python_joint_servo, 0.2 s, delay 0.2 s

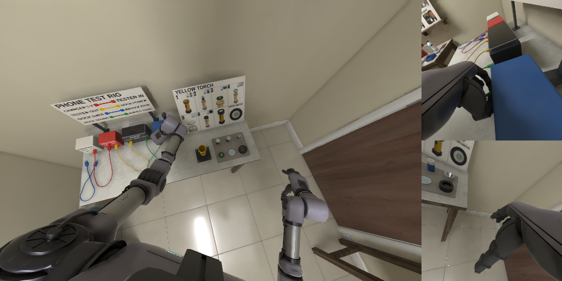R joints -18 15 121 10 -65 9, 383 -325 132, 0 0 -100, 100 0 0, 96, tips 15 -12 123, 26 105 124, 5 106 125, -16 106 122, -40 102 103. L joints 21 5 53 -27 -94 141, 450 430 32, 15 12 -98, 72 -69 2, 0, tips 15 -37 108, 21 -54 109, 5 -44 63, -12 -42 57, -28 -39 52. Torso joints 589. Base. Head 17 69. Camera 214 17 876, 35 11 -93, 30 -96 0
right.servo_j([-0.319, 0.267, 2.114, 0.167, -1.139, 0.151])
right.gripper.move(0.096)
right.move_thumb(0.015, -0.012, 0.123)
right.move_index(0.026, 0.105, 0.124)
right.move_middle(0.005, 0.106, 0.125)
right.move_ring(-0.016, 0.106, 0.122)
right.move_little(-0.040, 0.102, 0.103)
left.servo_j([0.370, 0.085, 0.927, -0.475, -1.637, 2.454])
left.gripper.move(0.000)
left.move_thumb(0.015, -0.037, 0.108)
left.move_index(0.021, -0.054, 0.109)
left.move_middle(0.005, -0.044, 0.063)
left.move_ring(-0.012, -0.042, 0.057)
left.move_little(-0.028, -0.039, 0.052)
torso.move(0.589)
base.move(0.000, 0.000, 0.000)
head.move(0.300, 1.198)

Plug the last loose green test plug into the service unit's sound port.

right.servo_j([-0.317, 0.267, 2.113, 0.167, -1.140, 0.150])
left.servo_j([0.390, 0.083, 0.898, -0.483, -1.636, 2.467])
left.move_thumb(0.018, -0.053, 0.099)
left.move_index(0.020, -0.038, 0.099)
left.move_middle(0.005, -0.045, 0.063)
left.move_ring(-0.012, -0.043, 0.056)
left.move_little(-0.028, -0.040, 0.051)
